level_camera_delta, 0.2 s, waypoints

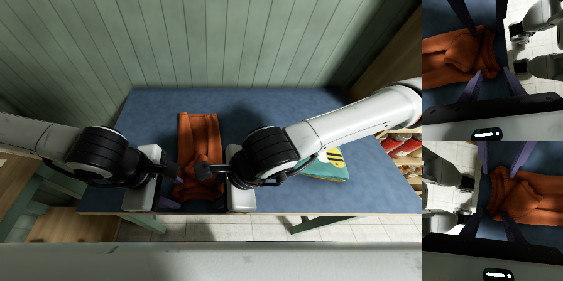R 19 450 143, -25 97 8, 1 -8 100, 53. L -96 450 144, 24 97 8, 0 9 -100, 56. Base. Head 0 54. Camera 479, 0 81 58, 100 0 0

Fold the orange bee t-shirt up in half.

R500505500501500498500 L500505499500500502500 B500500500
